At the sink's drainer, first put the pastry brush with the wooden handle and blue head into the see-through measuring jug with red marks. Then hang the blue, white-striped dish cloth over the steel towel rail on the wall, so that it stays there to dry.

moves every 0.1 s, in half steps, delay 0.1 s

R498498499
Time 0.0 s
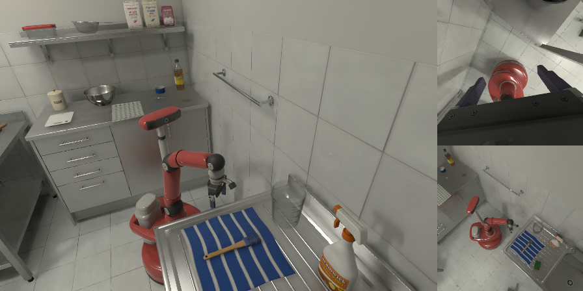C531 R491710464500600500459500409110e429685516

R498494499
R498482499e500484500
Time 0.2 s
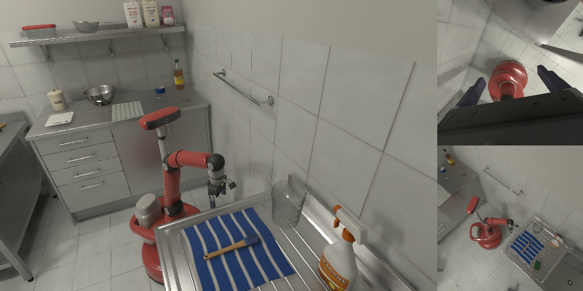C531 R491710464500600500459500409110e429685516

R497468501e499466502
R497452501e500456500
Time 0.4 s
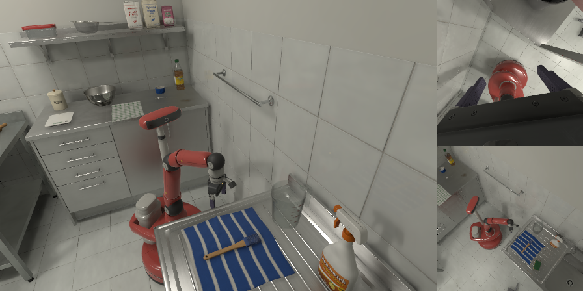C531 R491707464500600500459500409110e430684515

R498446499e503458497
R499448497e504458495
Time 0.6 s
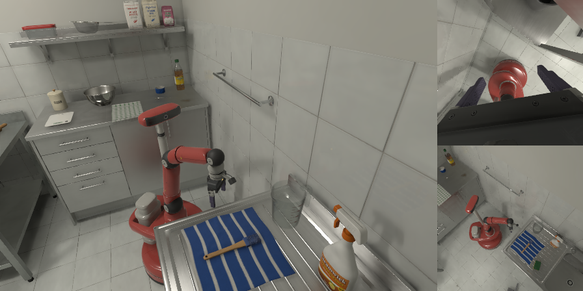C531 R491702464500600500459500409110e430679515

R500456500e500458500
R497456501e500456500
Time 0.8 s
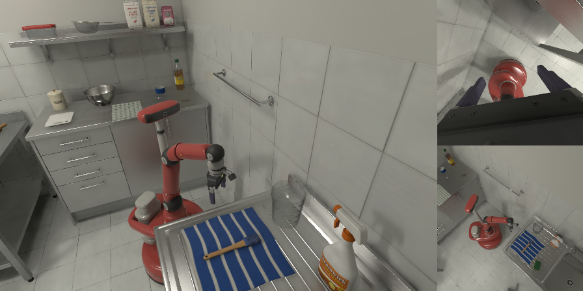C531 R491697464500600500459500409110e430675515

R497458501e499456502
R498458499e500456500
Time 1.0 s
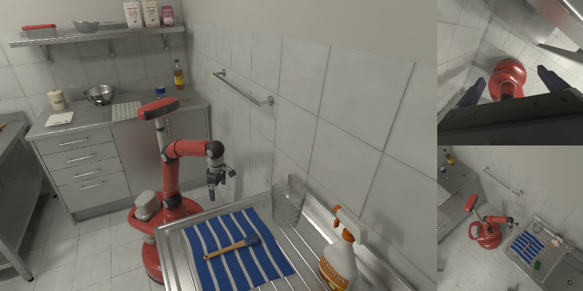C531 R491692464500600500459500409110e430670515

R498462499e497456501
R498474499e496462505
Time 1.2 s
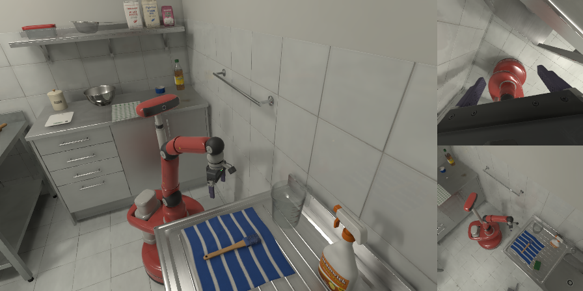C531 R491688464500600500459500409110e430665515

hold
hold
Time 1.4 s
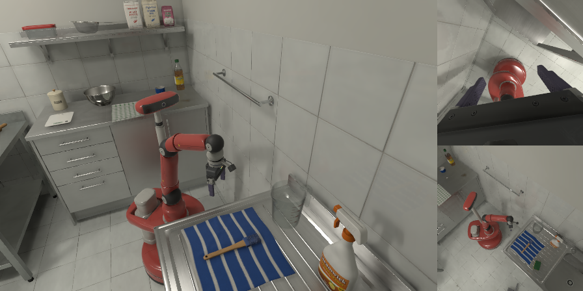C531 R491686464500600500459500409110e430661515

hold
hold
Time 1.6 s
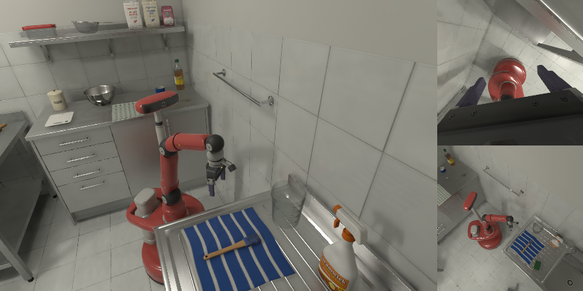C531 R491686464500600500459500409110e429660516

hold
R497494490504508495500
R496490477508518490492
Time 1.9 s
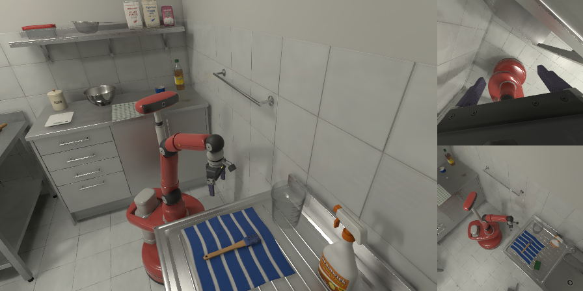C531 R491686464500600500459500409110e429661516

R494486461513530484500
R495480448517540479487
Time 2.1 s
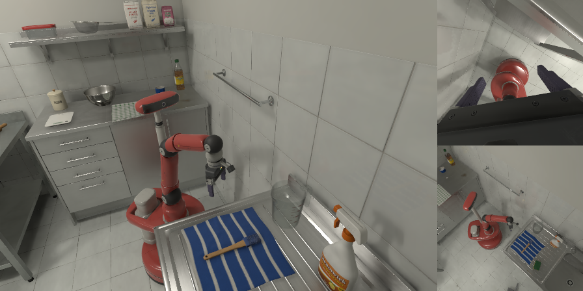C531 R491685462503600503453504412110e430661514

R494476439521548476500
R493476437522550477494
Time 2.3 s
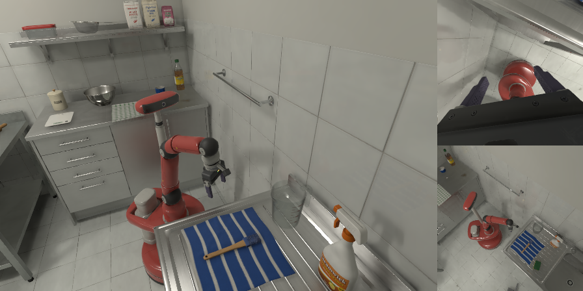C531 R490683456511599508442513419097e431662511

R493476437523550475500
R494476435521550474495
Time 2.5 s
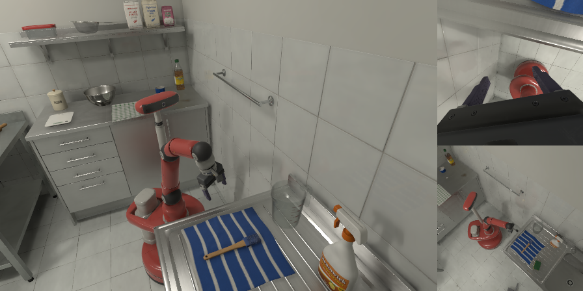C531 R490681450521597513430524433091e432663506

R495476433521550476500
R497476434522550477494
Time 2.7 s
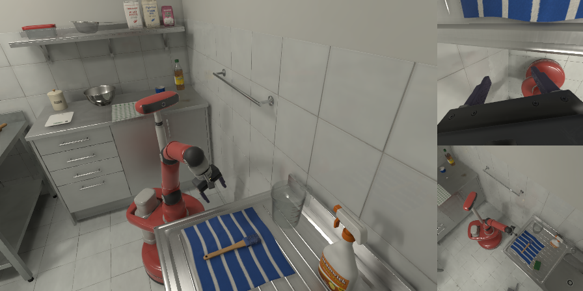C531 R489678443533593516422536449086e433664501

R497480434524550478500
R494482435526550478495
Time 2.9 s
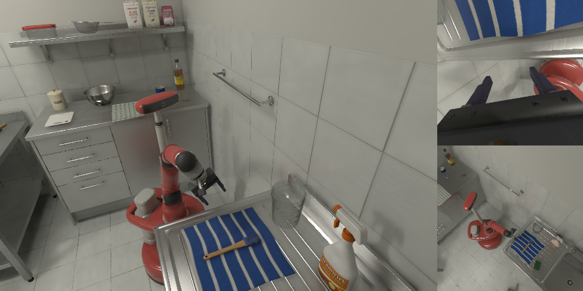C531 R489676436543589516418546467080e433666496

R494484435527550481500
R494486435529550482495
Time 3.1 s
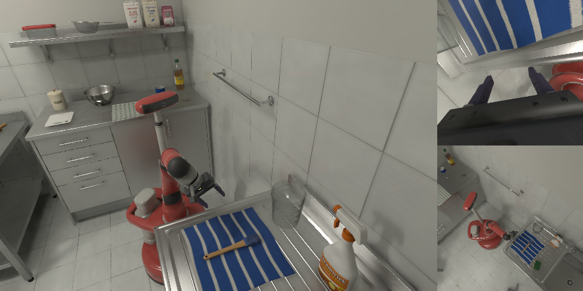C531 R489674429553583515417555487075e432667492

R494488435529550482500
R491490436530550484495
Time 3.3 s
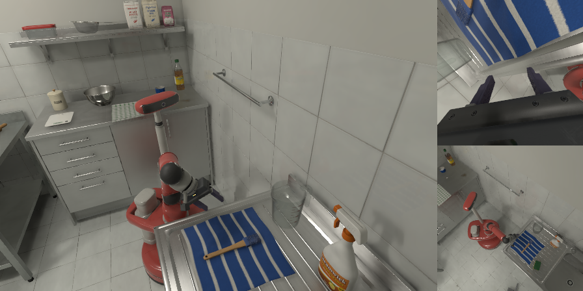C531 R488673422561578514421560508070e432669487

R493494437532548485500
R493496437532548485495
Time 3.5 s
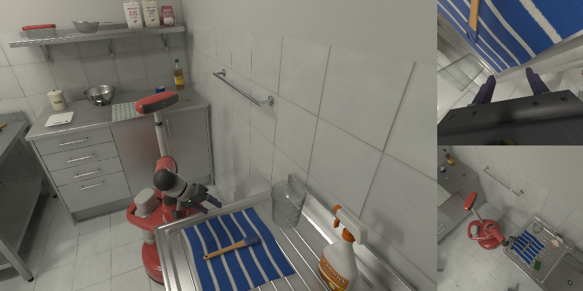C531 R487672414567573510428563529065e431671483

R493498437532548485500
R491500438534548486496
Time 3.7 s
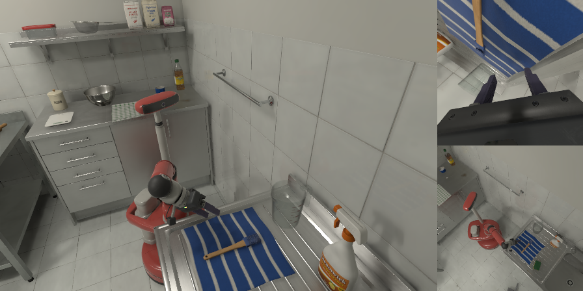C531 R487672408573568507438562548060e430673479

R493502439536548486500
R491502436536546486495
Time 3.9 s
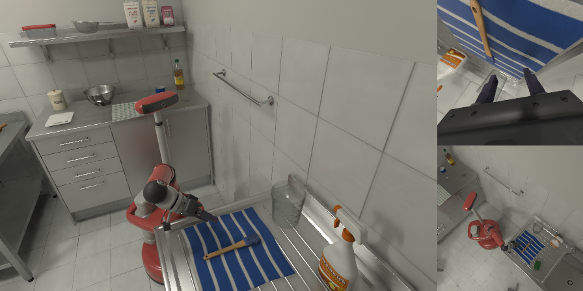C531 R486672401577564502451557566056e429675476

R493502439536546486500
R491504438535546488496
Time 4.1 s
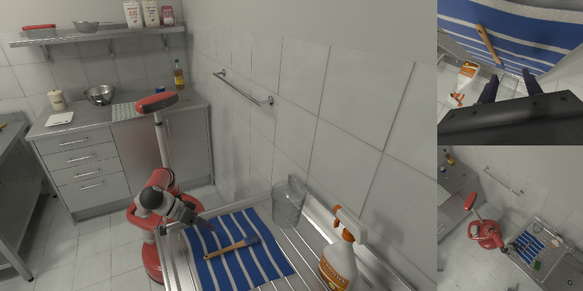C531 R485672394580560497466549580051e429677472

R491502442535544488500
R492502445532540489500
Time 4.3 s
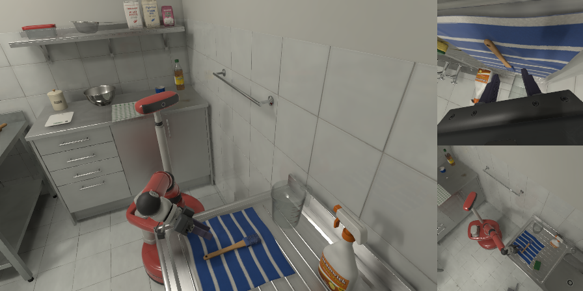C531 R484673387581558491482539590047e428680469

R493502458523530490500
R493500474516522493500
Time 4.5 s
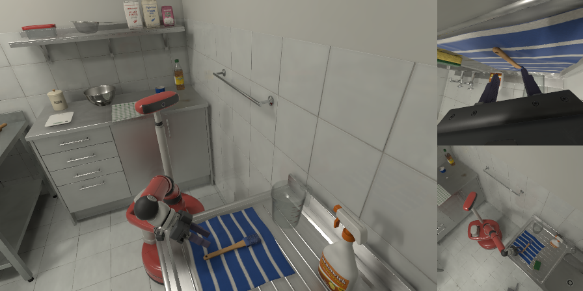C531 R484674381582556486497528596047e428683465

R496496490508512497500
hold
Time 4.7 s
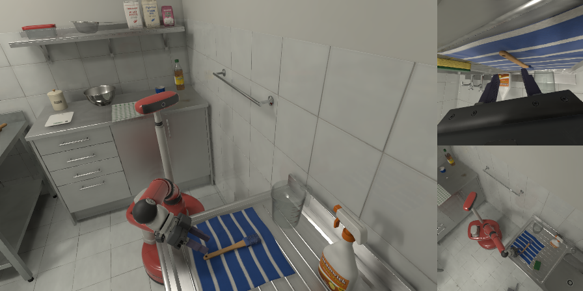C531 R483674378582555483506522597047e428685463

hold
hold
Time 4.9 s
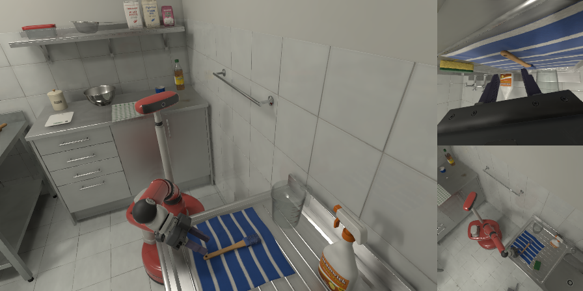C531 R483674377582555482508520598047e427685463

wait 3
R500496506
hold
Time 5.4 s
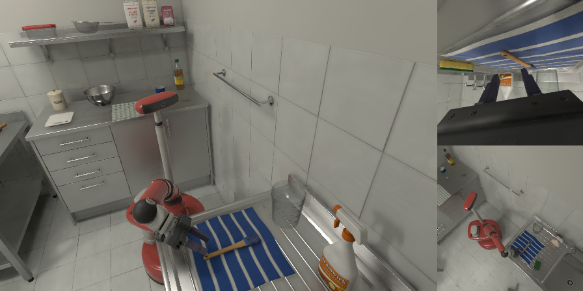C531 R483674377582555482508521598047e428685463

hold
hold
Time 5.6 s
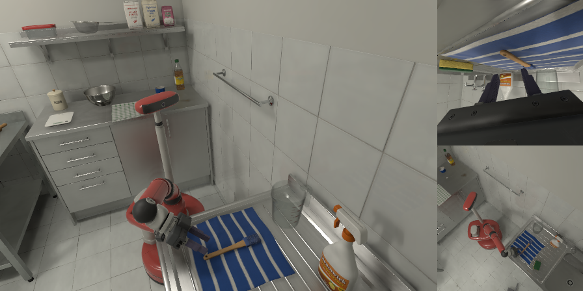C531 R483673377582555482508521598047e428684464

R504510500504500502497
R512520498509502504496
